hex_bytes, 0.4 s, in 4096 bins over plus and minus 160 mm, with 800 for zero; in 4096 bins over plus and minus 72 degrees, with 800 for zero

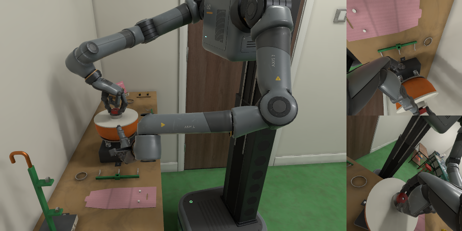R -229 372 805, 0 100 0, 100 0 0, 25, tips 17 24 123, 25 66 125, 6 65 124, -14 43 56. L -189 447 683, -53 -10 84, 1 -99 -11, 96, tips 17 13 122, 29 -106 123, 6 -107 125, -18 -107 121. Base. Camera 579, 0 44 90, 100 0 0

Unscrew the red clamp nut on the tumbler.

7FE80A7EE80380391CB1B7F66F383F80F8C783380088582C800800800800800800800800800000800800800800800800800800800800800800800800800
